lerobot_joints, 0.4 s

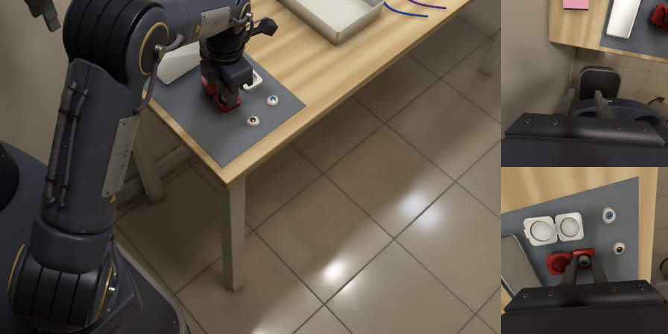R joints -35 48 -23 86 -2 55 32, 510 -60 25, 0 0 -100, -22 -97 0, 25. L joints 48 -6 64 113 -15 75 20, 323 192 191, 0 1 -100, 0 -100 -1, 38. Torso joints 417. Camera 58 -534 866, 38 34 -86, 69 -73 2
{"right_j1.pos": -34.8, "right_j2.pos": 48.3, "right_j3.pos": -23.5, "right_j4.pos": 85.6, "right_j5.pos": -2.2, "right_j6.pos": 54.9, "right_j7.pos": 31.9, "right_grip.pos": 23, "left_j1.pos": 48.1, "left_j2.pos": -5.7, "left_j3.pos": 64.1, "left_j4.pos": 113.1, "left_j5.pos": -15.0, "left_j6.pos": 75.5, "left_j7.pos": 20.0, "left_grip.pos": 34, "t1.pos": 417.3}

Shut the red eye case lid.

{"right_j1.pos": -36.2, "right_j2.pos": 49.0, "right_j3.pos": -24.4, "right_j4.pos": 84.4, "right_j5.pos": -3.1, "right_j6.pos": 56.9, "right_j7.pos": 33.2, "right_grip.pos": 27, "left_j1.pos": 48.2, "left_j2.pos": -5.7, "left_j3.pos": 64.1, "left_j4.pos": 113.1, "left_j5.pos": -15.0, "left_j6.pos": 75.5, "left_j7.pos": 19.9, "left_grip.pos": 34, "t1.pos": 417.2}
